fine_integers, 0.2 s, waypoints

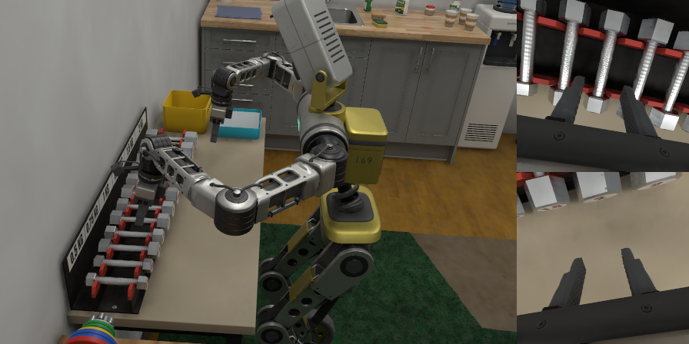R 373 -241 131, 14 0 -99, 0 -100 0, 46. L 516 227 125, 23 0 -97, 0 -100 0, 46. Base. Camera 223 1333 942, 0 -86 -52, -100 -3 5
37340,-24124,13084,-31326,22,-2245,4564,51629,22730,12475,-31187,63,-3681,4565,0,0,0

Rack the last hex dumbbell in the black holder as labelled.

37379,-24087,13094,-31329,19,-2255,4564,42886,23189,13630,-31218,38,-3855,4565,-3,3,-4
